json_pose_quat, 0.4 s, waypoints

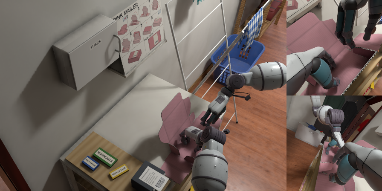R 543 -171 857, 7 29 -96, 21 93 29, 43, tips 22 27 153, 30 90 154, 6 90 154. L 564 -27 804, 2 1 -100, -96 28 -2, 42, tips 21 -27 153, 30 -89 155, 6 -89 155. Base. Camera 249 826 2094, 41 -55 -73, -80 -60 0
{"right": {"position": [0.543, -0.171, 0.857], "rotation": [0.017, 0.108, 0.983, 0.147], "gripper": 0.043, "thumb": [0.022, 0.027, 0.153], "index": [0.030, 0.090, 0.154], "middle": [0.006, 0.090, 0.154]}, "left": {"position": [0.564, -0.027, 0.804], "rotation": [0.012, -0.599, 0.801, -0.005], "gripper": 0.042, "thumb": [0.021, -0.027, 0.153], "index": [0.030, -0.089, 0.155], "middle": [0.006, -0.089, 0.155]}, "base": [0.000, 0.000, 0.000]}

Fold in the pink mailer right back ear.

{"right": {"position": [0.573, -0.224, 0.864], "rotation": [-0.019, 0.321, 0.936, 0.143], "gripper": 0.042, "thumb": [0.021, 0.027, 0.153], "index": [0.030, 0.089, 0.154]}, "left": {"position": [0.563, -0.026, 0.788], "rotation": [0.020, -0.600, 0.800, -0.011], "gripper": 0.045, "thumb": [0.025, -0.025, 0.154], "middle": [0.006, -0.090, 0.155]}}
